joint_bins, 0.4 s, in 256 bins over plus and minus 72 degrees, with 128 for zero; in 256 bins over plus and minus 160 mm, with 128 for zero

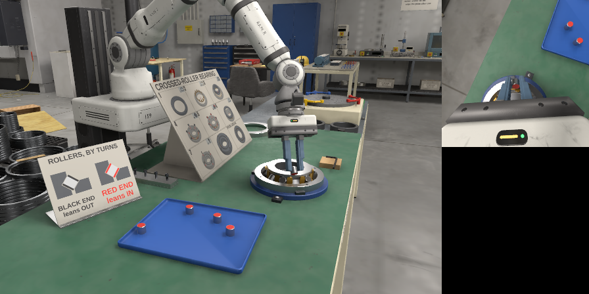R joints 2 52 89 -43 28 85, 721 -98 85, 27 -34 -90, -77 -63 0, 17. Torso joints 603. Base. Camera 1012 -834 389, -54 78 -31, 83 56 -1

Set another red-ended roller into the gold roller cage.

125 128 128 121 128 135 30 128 128 128 128
